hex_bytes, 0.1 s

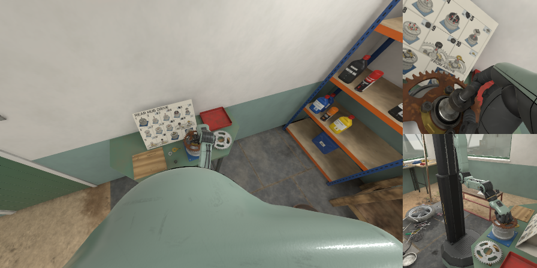R -4 852 513, -1 100 8, -9 -8 99, 0, tips 23 43 128, 31 68 131, 8 53 81, -13 49 73. Base. Head -14 58. Camera 993, 0 84 53, 100 0 0

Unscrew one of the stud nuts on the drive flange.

8048077FF8008087A3FFF7FF7E680E7FD81880E8008007F08008027F4800800800800800
